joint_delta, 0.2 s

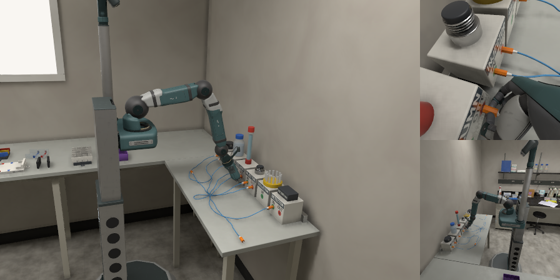R joints 4 70 97 -14 107, 639 -17 42, 57 53 -62, 1 -77 -64, 0, tips 16 37 104, 18 59 108, 7 46 63. Torso joints 859. Camera -188 -1581 897, 35 87 -34, 93 -36 4

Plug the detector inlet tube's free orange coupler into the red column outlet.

R498504476511498500t505521486i505476482m500500499
